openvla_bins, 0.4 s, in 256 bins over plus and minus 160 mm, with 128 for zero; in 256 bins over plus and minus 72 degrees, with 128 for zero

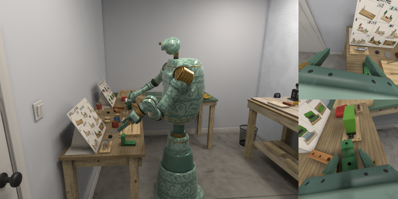R -217 47 2119, -18 36 91, 97 -7 22, 63. L -156 149 1112, -76 61 23, 9 -25 96, 110. Base. Camera 619, -1 -97 -24

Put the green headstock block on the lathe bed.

125 145 143 128 128 128 135 128 128 128 128 128 128 255 128 128 128
